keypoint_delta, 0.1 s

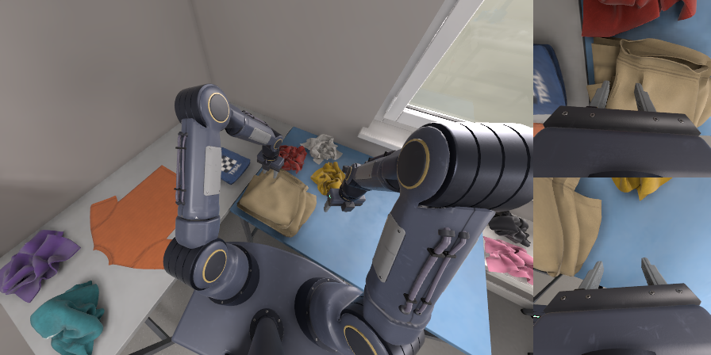R 271 644 285, 0 100 0, 100 0 0, 69. L 16 693 489, 0 100 0, 86 0 -51, 45. Base. Camera 1556, 0 83 56, 100 0 0

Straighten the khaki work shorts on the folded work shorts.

R500500500 L482508512524490485525506485 B500500500
